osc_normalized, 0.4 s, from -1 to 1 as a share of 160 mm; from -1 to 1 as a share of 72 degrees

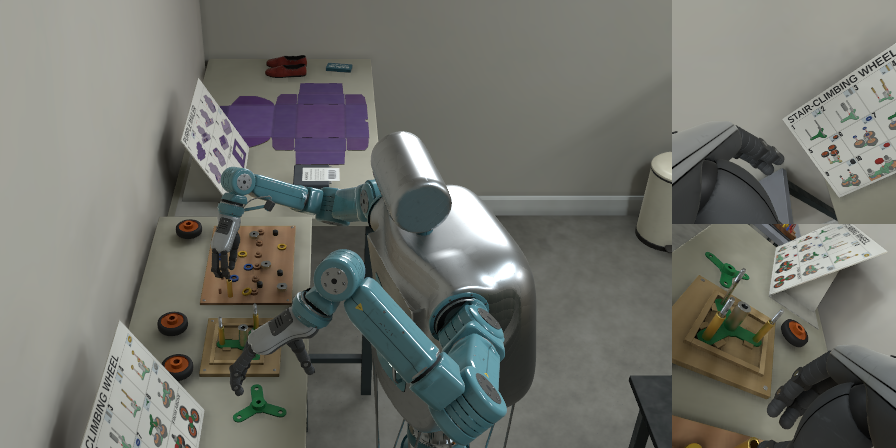R 420 -393 88, 0 1 -100, 64 77 1, 21, tips 15 29 124, 24 65 125, 7 65 125. L 464 327 422, 0 0 -100, -100 0 0, 96, tips 15 12 123, 21 -106 124, 4 -106 125. Base. Camera 668 1327 1437, -24 -78 -58, -96 29 0

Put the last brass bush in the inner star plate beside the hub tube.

[-0.002, -0.009, -0.020, 0.000, 0.000, 0.000, 0.56, 0.000, 0.000, 0.000, 0.000, 0.000, 0.000, 0.000, 0.000, 0.000, 0.000, 0.000, 0.000, 0.000, 0.000, 0.000, -1.00, 0.000, 0.000, 0.000, 0.000, 0.000, 0.000, 0.000, 0.000, 0.000, 0.000, 0.000, 0.000]
